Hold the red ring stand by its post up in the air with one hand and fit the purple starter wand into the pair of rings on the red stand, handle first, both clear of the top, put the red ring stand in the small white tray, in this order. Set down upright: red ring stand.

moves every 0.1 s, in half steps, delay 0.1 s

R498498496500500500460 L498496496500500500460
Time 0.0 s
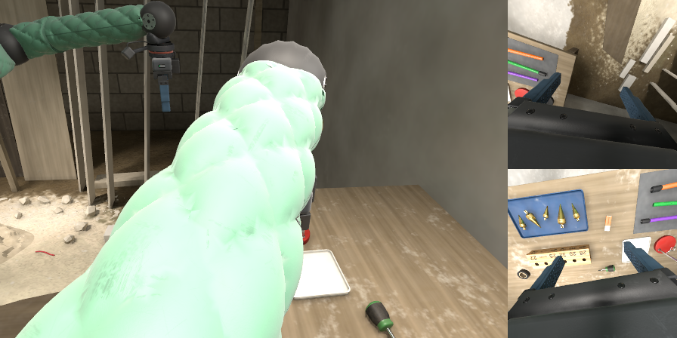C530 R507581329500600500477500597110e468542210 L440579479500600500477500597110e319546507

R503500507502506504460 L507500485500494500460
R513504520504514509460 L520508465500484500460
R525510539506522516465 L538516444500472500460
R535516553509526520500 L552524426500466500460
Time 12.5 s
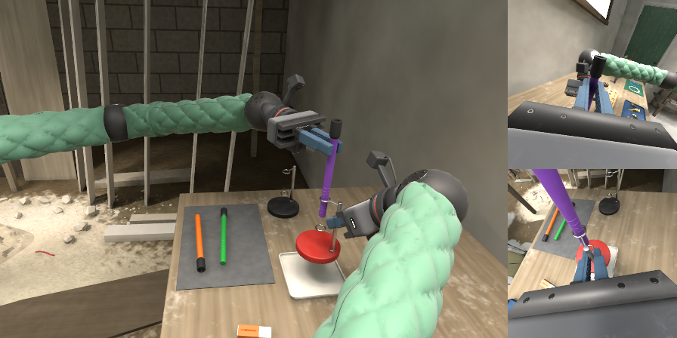C530 R542604379460567563584500554008e481575248 L538568381554501416416499446013e398597483

L498518496
L498514496
L498514496
L498518499
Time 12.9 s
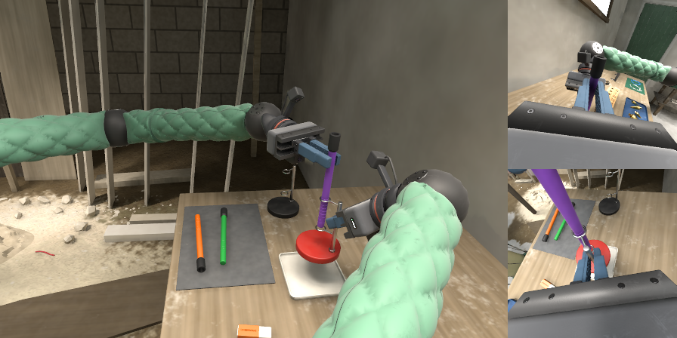C530 R542604379460567563584500554008e481575247 L538573381554501416416499446013e397600483

L497522498e509520489
L498526496
L498526496
L498522496
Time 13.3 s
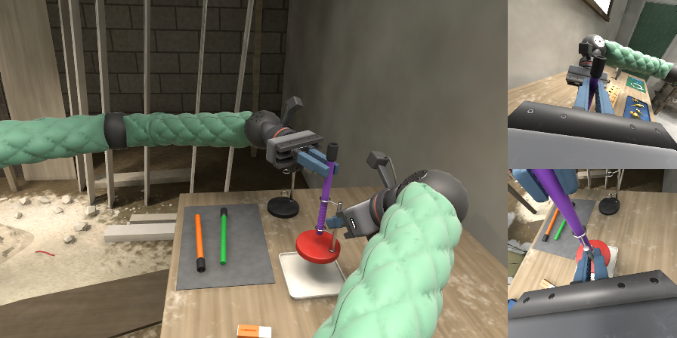C530 R542604379460567563584500554008e481575248 L538577381554501416416500446013e397601483

L498516496
L498510496
L498508499
L498506499
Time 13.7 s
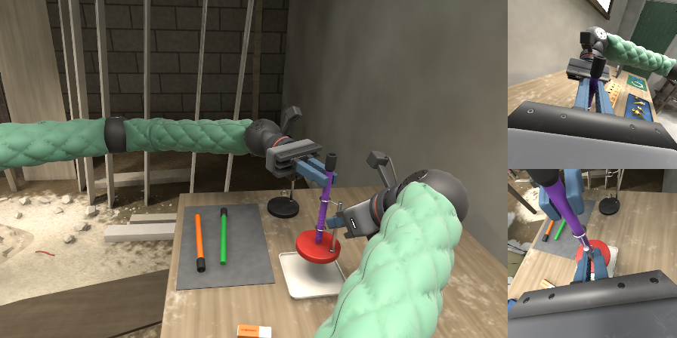C530 R542604379460567563584500554008e481575248 L538582381554501416416500446013e396604482

hold
L498500496
L498498496
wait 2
L498498496500500500527
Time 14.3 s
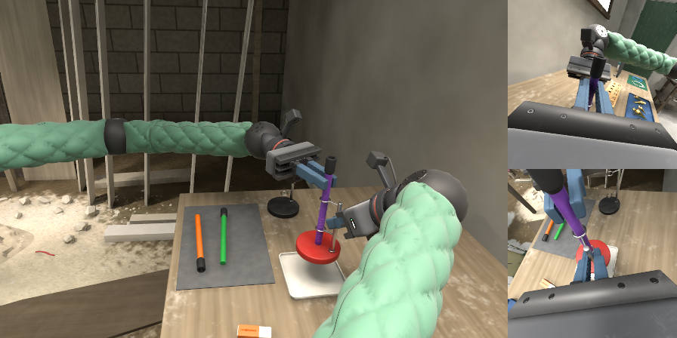C530 R542604379460567563584500554008e481575248 L538583381554501416416500446013e396605482

hold
hold
hold
hold
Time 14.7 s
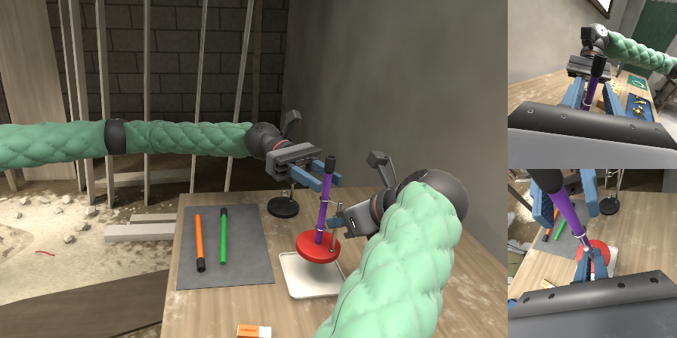C530 R542604379460567563584500554008e481575248 L538583381554501416416499446040e396606482

hold
L494494506
L488494516
R497500498 L477490528
R498512499 L468482539
R498530499 L463472550501500498540
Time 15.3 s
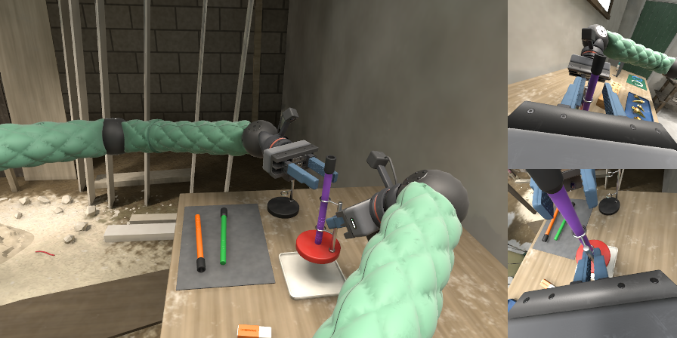C530 R542605379460567563584500554008e481576248 L535583385554501416416499446040e391606486

R497544498503500502500 L461468553503500499540
R497550498 L462464556502500501540
R499548497e502534527 L461460558500502500540
R498536499 L464464548500502500529
